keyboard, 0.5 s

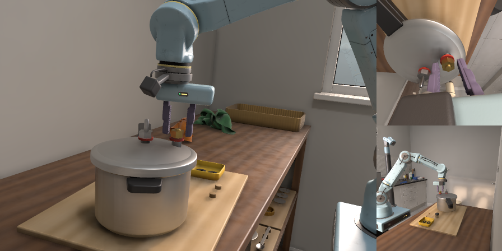R -25 142 633, -1 100 1, 99 1 -15, 32. Camera 335, 2 21 98, 100 -8 0

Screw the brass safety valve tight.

> d6 s14 q62
